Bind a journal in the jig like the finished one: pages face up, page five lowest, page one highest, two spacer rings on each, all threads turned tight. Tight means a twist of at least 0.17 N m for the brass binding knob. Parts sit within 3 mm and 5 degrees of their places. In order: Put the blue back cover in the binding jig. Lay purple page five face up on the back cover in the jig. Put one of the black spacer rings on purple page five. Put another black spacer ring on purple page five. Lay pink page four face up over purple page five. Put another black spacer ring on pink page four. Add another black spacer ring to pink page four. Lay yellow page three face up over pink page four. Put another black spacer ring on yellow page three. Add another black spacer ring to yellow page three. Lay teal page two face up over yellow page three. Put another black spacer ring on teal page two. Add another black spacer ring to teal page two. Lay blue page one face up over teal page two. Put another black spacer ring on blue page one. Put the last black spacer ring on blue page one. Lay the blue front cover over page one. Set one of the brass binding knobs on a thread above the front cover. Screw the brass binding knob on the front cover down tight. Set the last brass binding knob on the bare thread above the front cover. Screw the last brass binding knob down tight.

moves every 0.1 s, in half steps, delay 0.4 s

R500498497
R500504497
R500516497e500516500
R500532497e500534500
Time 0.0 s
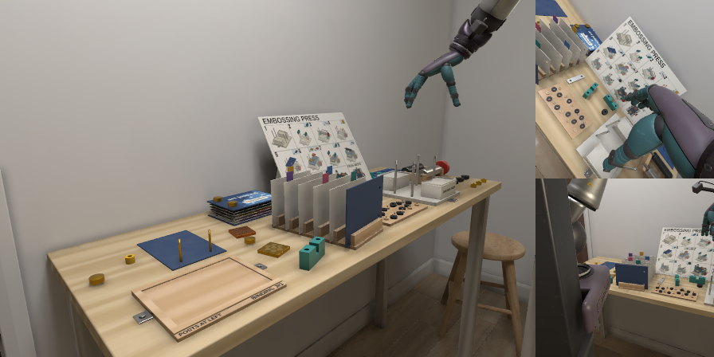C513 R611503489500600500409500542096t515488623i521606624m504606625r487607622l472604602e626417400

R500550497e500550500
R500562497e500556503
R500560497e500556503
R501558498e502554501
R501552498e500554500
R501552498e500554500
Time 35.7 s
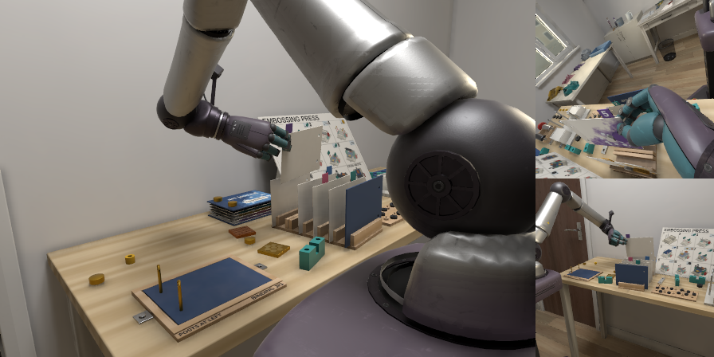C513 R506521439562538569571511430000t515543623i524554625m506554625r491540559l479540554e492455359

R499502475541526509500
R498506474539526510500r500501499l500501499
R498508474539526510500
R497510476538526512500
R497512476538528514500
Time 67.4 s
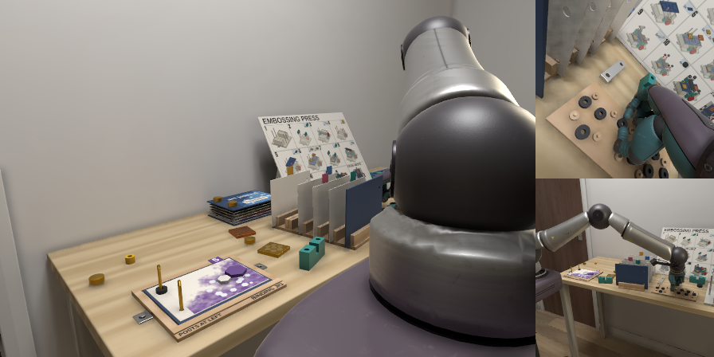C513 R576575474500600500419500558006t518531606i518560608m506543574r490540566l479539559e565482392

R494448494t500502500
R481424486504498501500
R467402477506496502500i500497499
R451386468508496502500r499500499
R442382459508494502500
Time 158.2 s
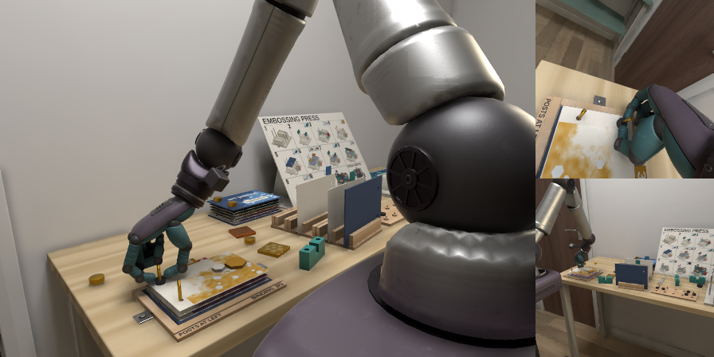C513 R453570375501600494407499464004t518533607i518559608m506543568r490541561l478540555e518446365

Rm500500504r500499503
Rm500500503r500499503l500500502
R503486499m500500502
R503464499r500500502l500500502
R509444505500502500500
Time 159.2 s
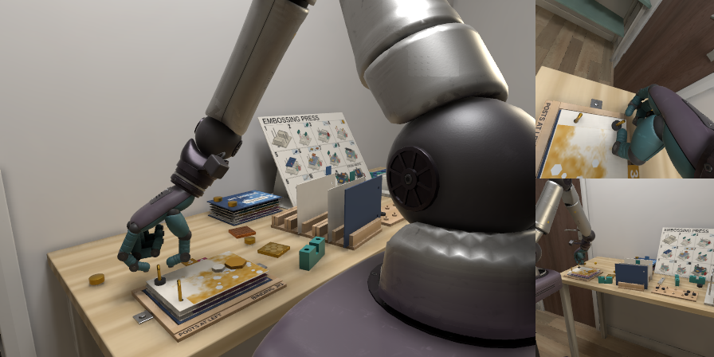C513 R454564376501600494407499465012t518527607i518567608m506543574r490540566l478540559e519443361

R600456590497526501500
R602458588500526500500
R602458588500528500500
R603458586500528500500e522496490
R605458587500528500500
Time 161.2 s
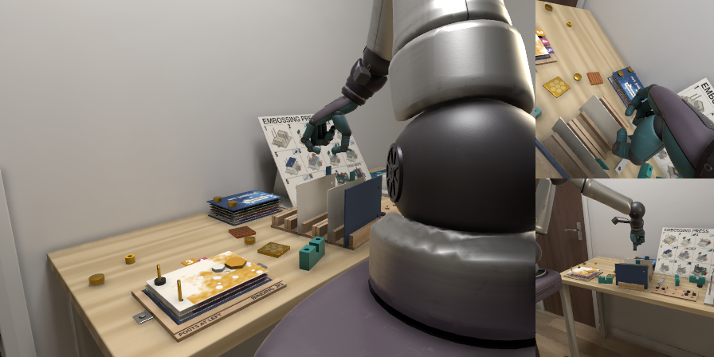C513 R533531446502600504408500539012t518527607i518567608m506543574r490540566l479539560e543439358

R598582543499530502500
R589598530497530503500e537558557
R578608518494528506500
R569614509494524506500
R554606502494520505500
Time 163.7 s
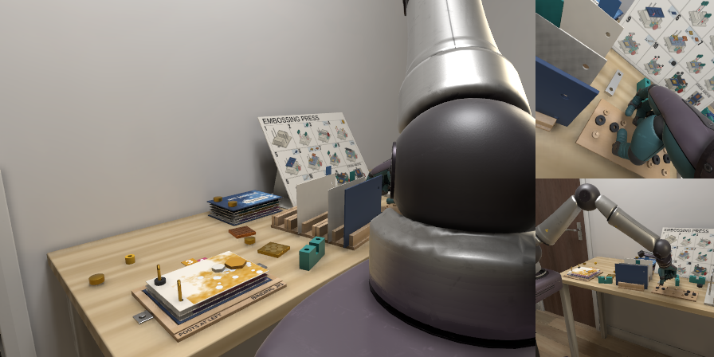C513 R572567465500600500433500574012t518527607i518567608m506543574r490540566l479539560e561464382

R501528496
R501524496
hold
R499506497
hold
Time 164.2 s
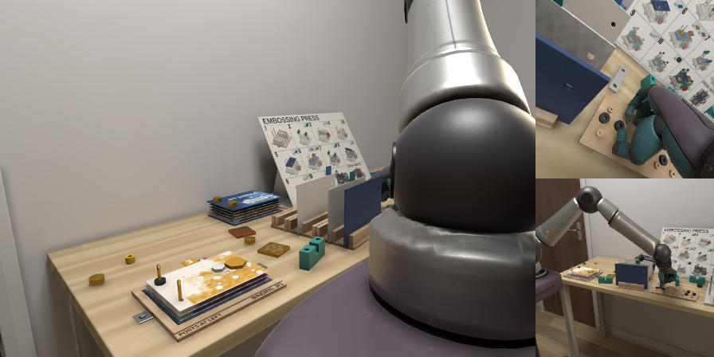C513 R572573465500600500433500574012t518527607i518567608m506543574r490540566l479539560e563467384

R499500497
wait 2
Rt500505500i501495500
hold
Ri500495500
Ri500495500
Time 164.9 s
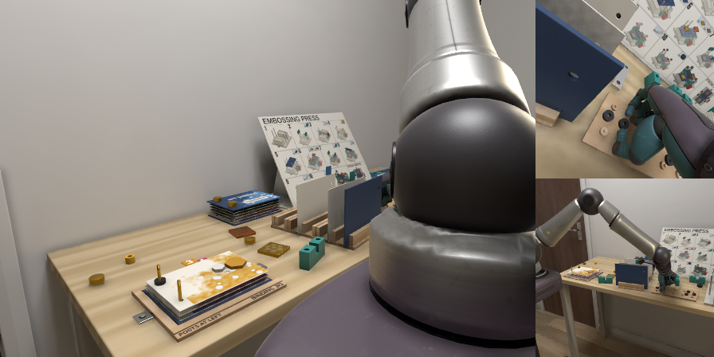C513 R572575465500600500433500574012t518527607i518567608m506543574r490540566l479539560e563468385

Ri500495500
Rt500498499i500499499
Rt500500498i500499498m500500498r500500498l500500498
Rt500503498i500497498m500500497r500500497
R501494498m500500497l500500497
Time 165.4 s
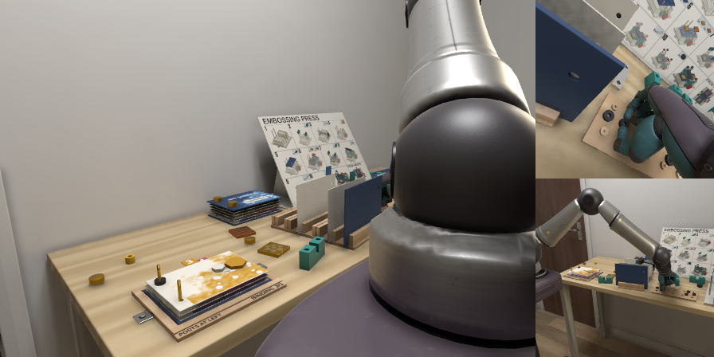C513 R572575465500600500433500574005t518531607i518560609m506543574r490540566l479539560e563468385

R501484498t500502500i500497500m500500497r500500497
R501472496l500501498
R499458496502498501500r499501498
R499438491504496501500i501497498
R496412486506494502500e485452468
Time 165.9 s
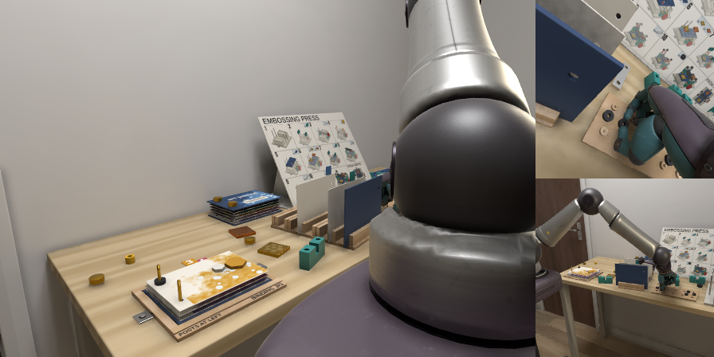C513 R572574465500600500433500574004t518532606i518560608m506543571r491540563l479539557e563468385

R492390479508492502500
R484376470508488502500
R475374459507484504500
R465378449507482504500
R450392438507478504500
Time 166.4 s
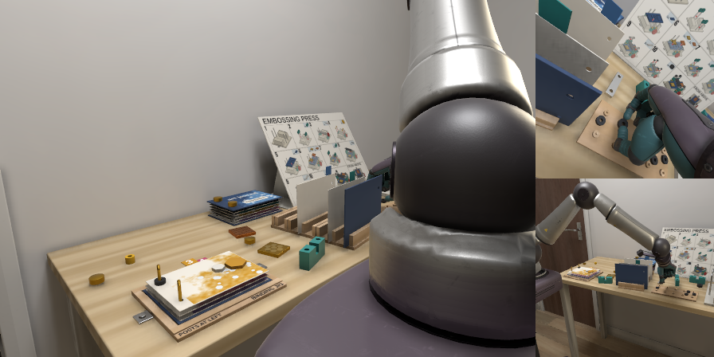C513 R571560463499600503431497572004t518532607i519559608m506543569r490541561l478540555e561460379

R435410427505476504500
R419432418503474503500
R408454411501472503500
R403472409501472503500
R401486408499472504500
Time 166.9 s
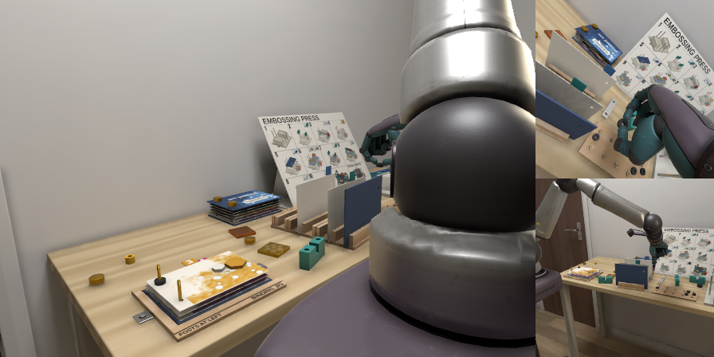C513 R565538454496600508423492563004t518532607i519559608m506543569r490541561l478540555e557448368

R398496410497472503500
R398504410497472503500
R396510411495472503500
R396514411493472502500
R395518413493470502500
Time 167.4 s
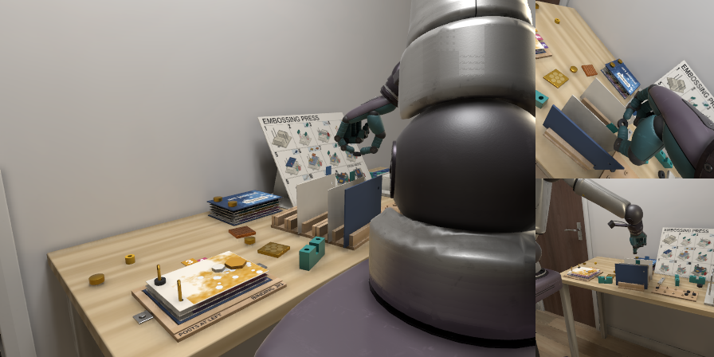C513 R545530436493599508412490547004t518532607i519559608m506543569r490541561l478540555e550437352

R396522416492468500500
R399524414492468498500
R399526414495468496500
R400528410495468496500
R403530409497468497500
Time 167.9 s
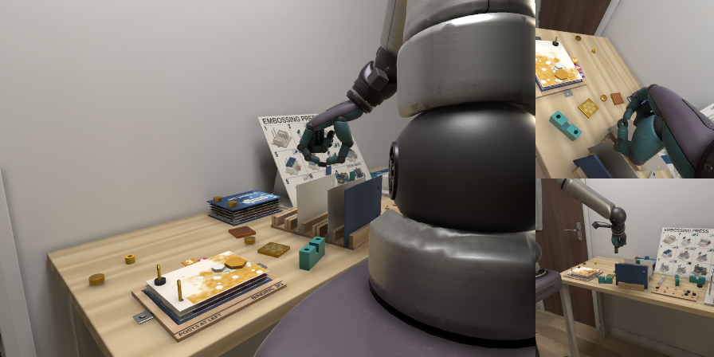C513 R523533418491600503404490528004t518532607i519559608m506543569r490541561l478540555e545433343

R405532408499468496500
R405532408501468496500
R406534406501470496500
R408534406503470497500
R408536405503470497500
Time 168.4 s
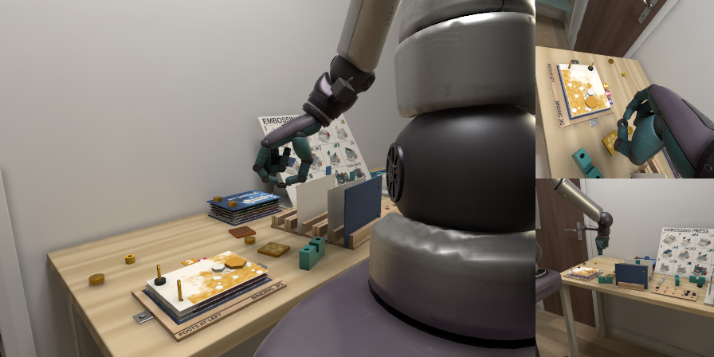C513 R502539399494600497400494505004t518532607i519559608m506543569r490541561l478540555e540431338

R410536405503470497500
R410536405503472497500
R413538408503472497500
R426538421503476499500
R446538439503482499500
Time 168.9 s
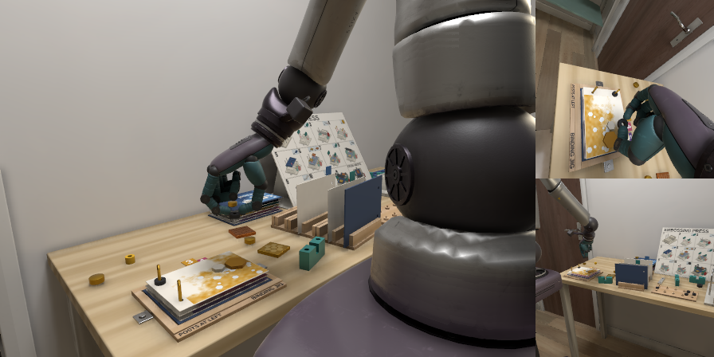C513 R482546380497600498402497483004t518532607i519559608m506543569r490541561l478540555e537431336

R468530463
R485518481500496500500
hold
R501500498
hold
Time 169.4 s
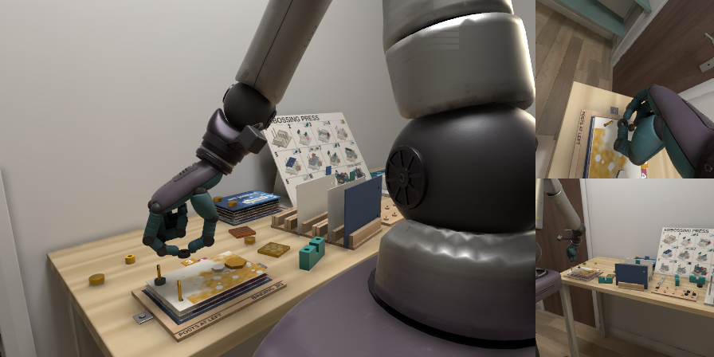C513 R466555363500600500406500466004t518532607i519559608m506543569r490541561l478540555e531432342

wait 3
R504500501
hold
R504500501t500502498i500498499m500501499
hold
hold
R500516500
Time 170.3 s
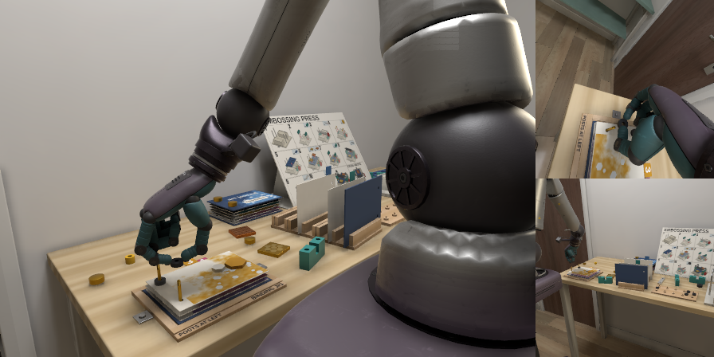C513 R465556362500600500406500465004t518532607i519559608m506543569r490541561l478540555e530433344

R500530500
R500540500
R500538500
R501534498
R503534499
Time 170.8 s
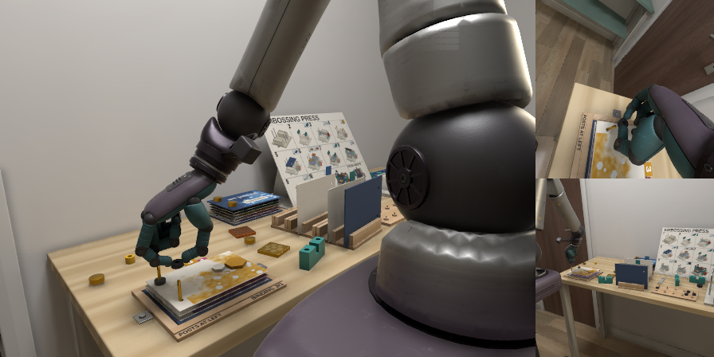C513 R465558362500600500406500465004t518533606i518560608m506544568r490541561l478540555e530434345

R503538499
R503540499e489524543
R502528501
hold
R502504501500500500500
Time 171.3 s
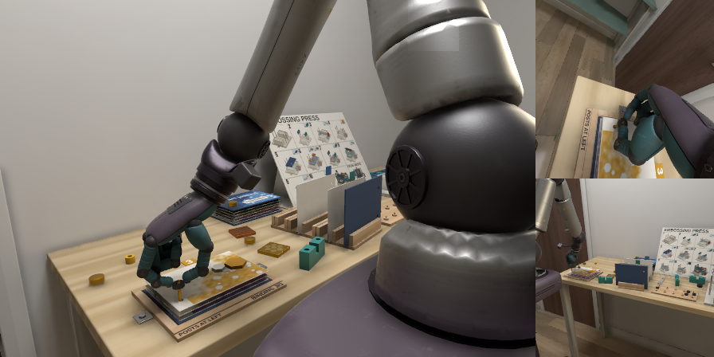C513 R464566362500600499406500465004t518533606i518560608m506544568r490541561l478540555e528437354

hold
hold
hold
hold
Rt500501500i500498500
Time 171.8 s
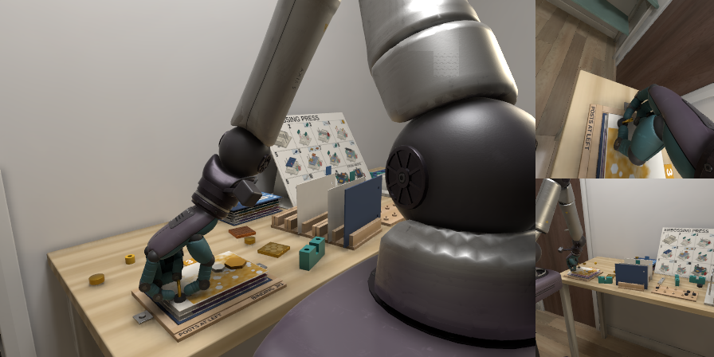C513 R465570362500600499406500465004t518533606i518560608m506544568r490541561l478540555e527441359

Rt500499500i500499500
Rt500498500i500502500
Rt500495501i500505500
Rt500496500i499506500m500500501r500500501l500500501
R501498498m500499503r500500502l500500502
Rm500499504l501499503
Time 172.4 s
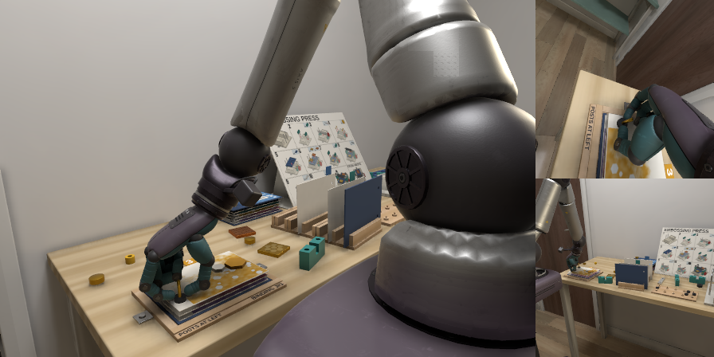C513 R465570362500600499406500465005t518532606i518559608m506544568r490541561l478540555e526441359

Ri500501500m500500504r500500502l501499503
R503488499t499500500m500500503r500500502
R503470499r500500502
R503450499
R503434499r500499501
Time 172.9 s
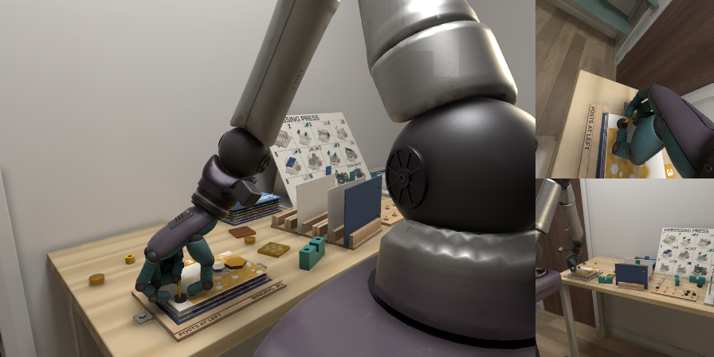C513 R464570362500600499406500465012t518528606i517566608m506543572r490541563l479540558e526441360

R501430498
R500434500r500500501
R502450501
hold
hold
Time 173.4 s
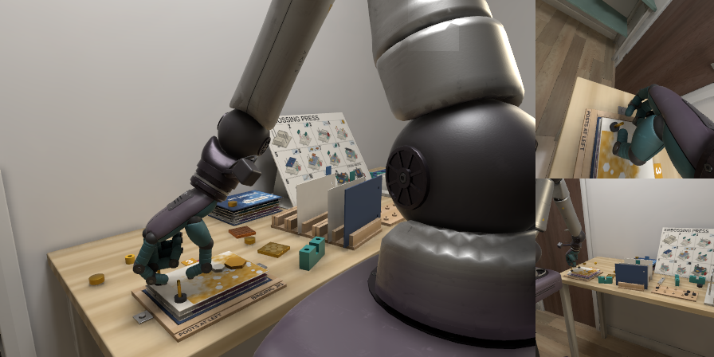C513 R464562362500600499406500465012t517528606i517566608m506543574r490540566l479539559e528437352

hold
hold
hold
Rt501497505i499504506m500500505
Rt501487514i500516515m499505523
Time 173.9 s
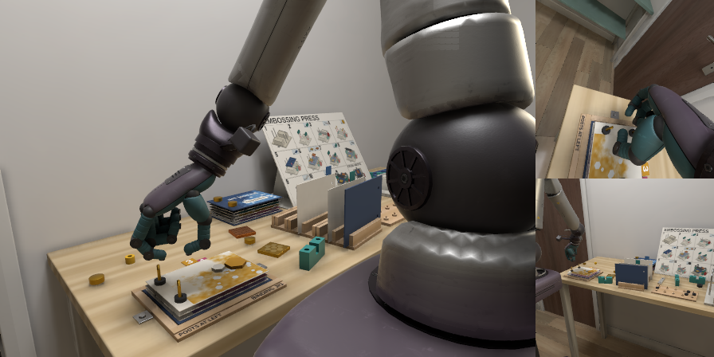C513 R465554362500600499406500465012t517528606i517566608m506543574r490540566l479539559e530433342

Rt500474517i501530516m498527543
Rt500469512i503532508m499552543
Rt499476503i505517501m501554524
Rt498487499i506508499m502533505
Rt497494498m501516499
Rt498497499m501506500
hold
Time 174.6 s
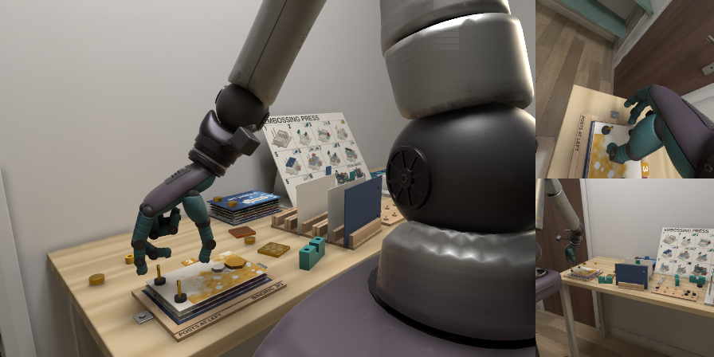C513 R464554362500600499406500465067t518502624i518598626m504570619r490540566l479539559e530433342

R503496499500498500500t500510501i500494500m500492500
R507490504499492497500t500517501i500488500m500488500
R514482510500486494500t500515501i500488500m500488500
R525482520500476487500t500512500i500488500m500488500
R535484528499466483500t500514500i500487500m500488500
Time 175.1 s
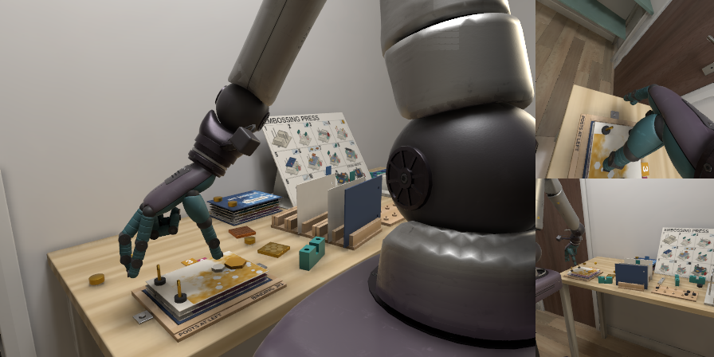C513 R464554362500600499406500465096t515488623i524604625m506606625r490540566l479539559e530433342

R544490533498460479500t500513500i500488500m500488500
R546492535499458477500t500511500i500488500m500488500
R546494533499458477500t500509500i500488500m500488500
R546496533499458477500t500509500i500488500m500488500
R546496533499456477500t500509500i500488500m500488500
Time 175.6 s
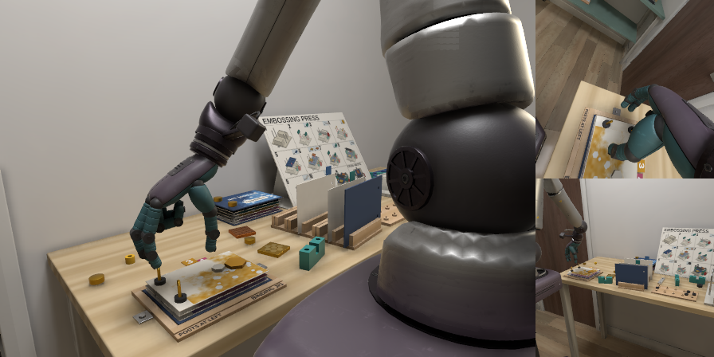C513 R468552365506600499412505453060t515510624i524585625m506587625r490540566l479539559e529433342

R546496535499456477500t500510500i500495500m500489500
R546496535499456475500t500504500i500495500m500495500
R544498533501458475500t500504500m500497500
R544498533501458475500t500503499i500496499m500498499r500500499
R544498533501458475500t500501500i500499500m500499500r500500499
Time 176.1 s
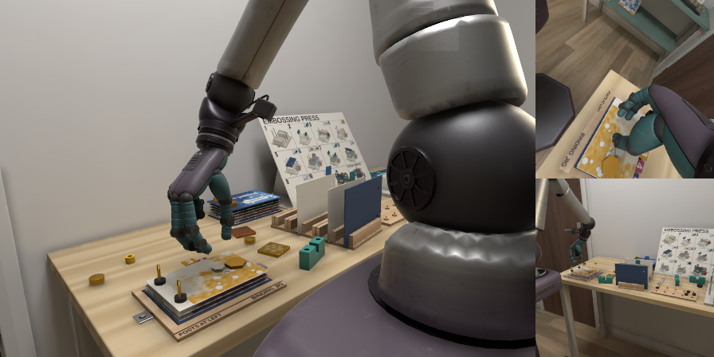C513 R478550372522598503432517429025t515526625i524565626m506567625r490540566l479539559e526435347

R546498535500458473500t500501500r500499500
R546500535500460473500i500501500r500500501
R546500533498460472500
R544498533498460472500
R544496533497460470500
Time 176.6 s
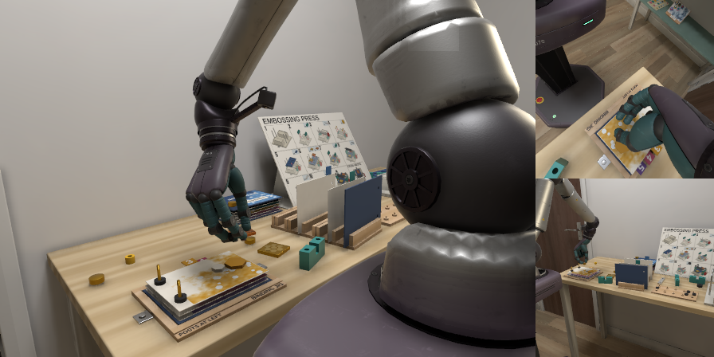C513 R488550380537592512462527412012t515533624i524559625m506560625r490540566l479539559e522438353

R542494534499462470500
R541494536497462468500
R541492536499462468500
R539492537497462468500
R539490537497462470500
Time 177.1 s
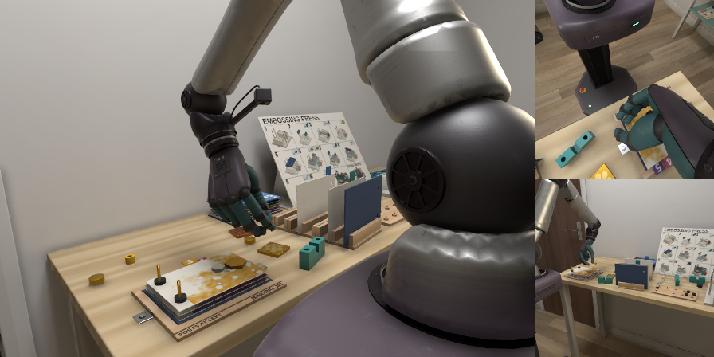C513 R497549388549584524495530405012t515533624i524560625m506561625r490540567l479539559e517441357

R541490538497462470500
R541492538497462470500
R543492538497462468500
R541492538496462467500
R542492540496462467500
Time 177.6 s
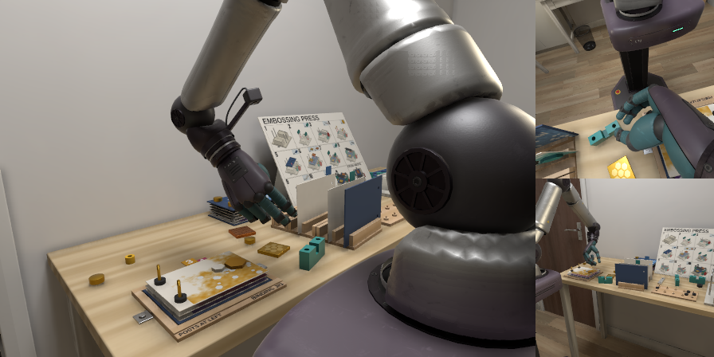C513 R506548396558572538528526407012t515533624i524560625m506561625r490540567l479539559e512445360

R542492540495462469500
R544494541497464470500
R544496541496466472500
R542502540496474478500
R537510537498482487500
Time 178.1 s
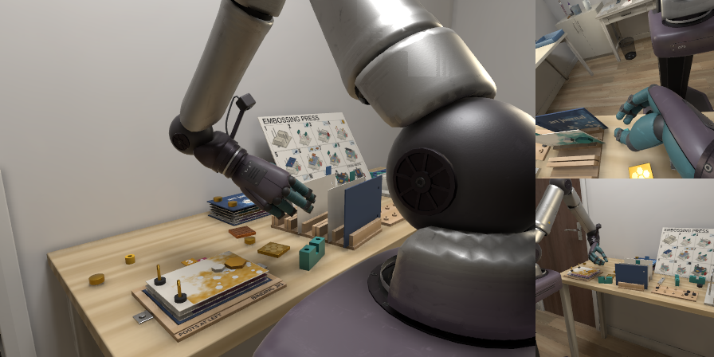C513 R515545405561560552557513419012t515533624i524560625m506561625r490540567l479539559e508447362

R526510525
hold
hold
hold
hold
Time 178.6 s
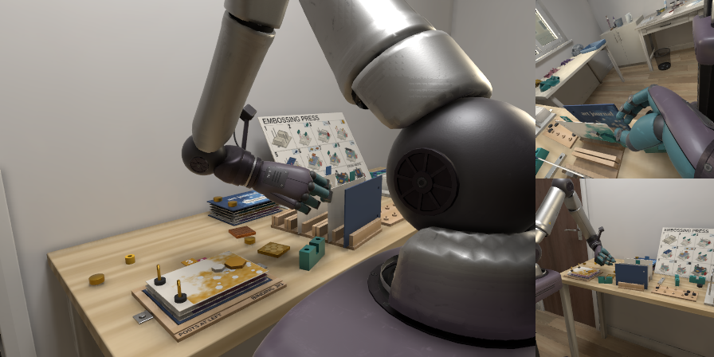C513 R523545414558551564574499433012t515533624i524560625m506561625r490540567l479539559e506450364

hold
R506506508
R514514517
R520520525
R523522526
R523520526
R522518524
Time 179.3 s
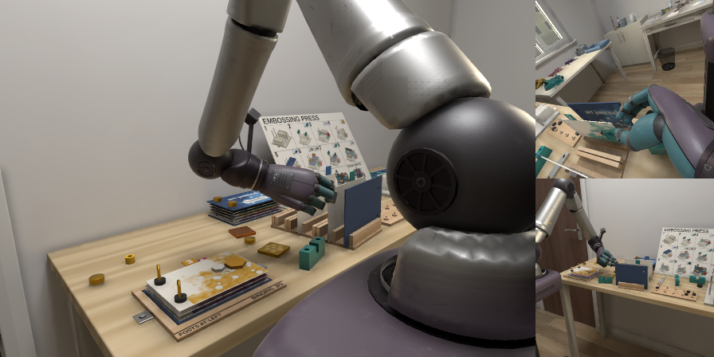C513 R525546417557550565575498434012t515533624i524560625m506561625r490540567l479539559e506451365

R516512515
R508504507500500500500
R504500501
hold
hold
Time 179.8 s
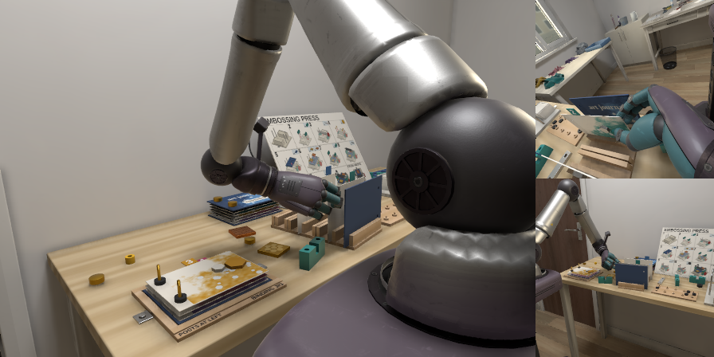C513 R529551422558550565575498434012t515533624i524560625m506561625r490540567l479539559e506454369

Rt500505500i500496500m500495500
hold
Rt500505500i500496500m500495500
Rt500505500i500495500m500495500
Rt500505500m500495500
Ri500495500m500499499
R500486500t500508497i499497498m500496497r500500499
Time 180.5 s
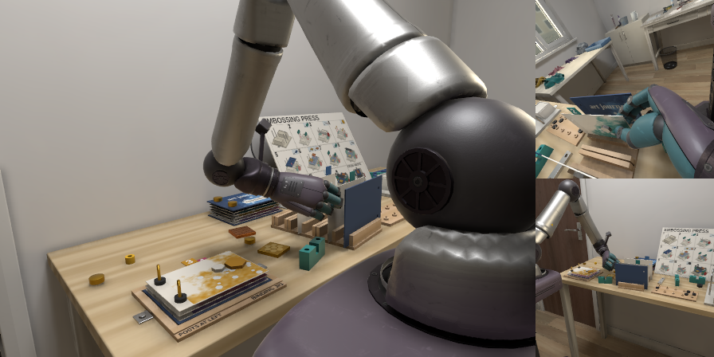C513 R530551423558550565575498434004t515538624i524557625m506556625r490540567l479539559e506455370

R500464500t501516493i498493497m499492495r500500497l500500498
R501442498503500499500t503523489i497490495m499488494
R497428495506502500500t503521490r500500497l501500497
R493432489517506499500r500500497
R486448483530510499500r500500497l501501498
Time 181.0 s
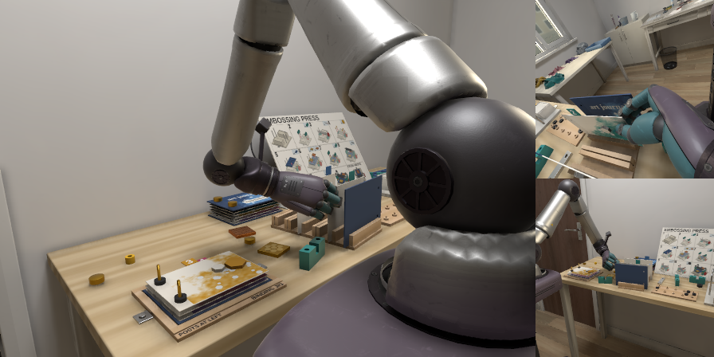C513 R530550423558550565575498434000t515541625i524554625m507554625r490540566l479539559e506454370

R482466476538514499500m498490495r500500497l500500498
R481476473544516499500
R481480473546516500500r500501497l500500498
R481484473546518502500
R479486475545520503500
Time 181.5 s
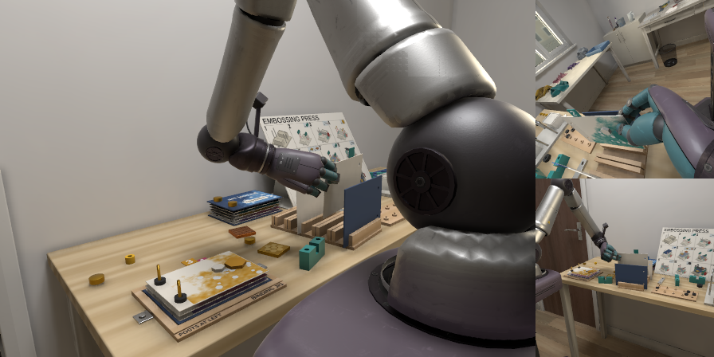C513 R528537421560543568573505432000t515542624i524553625m507553625r490540561l479540555e508448363

R479486475545522503500r500501498l500501498
R478488476542522505500
R480490477542522505500
R480490477542524507500r499501499l500501499
R480490477542524507500
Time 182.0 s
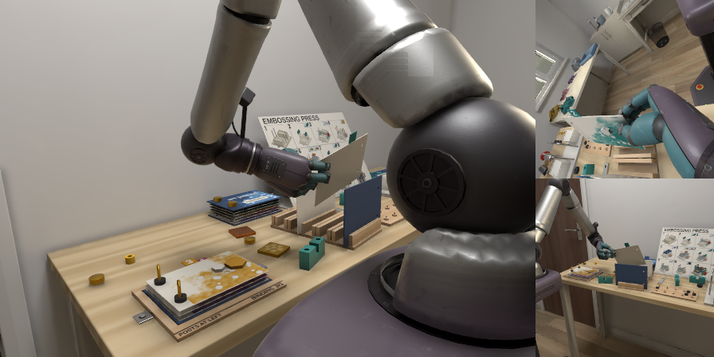C513 R524533416569520569564529428000t515542624i524553625m506553625r490541558l479540553e504448360

R480492477541526509500
R479492479539526508500
R479496481539528510500
R481498481539530510500
R480498483537530509500
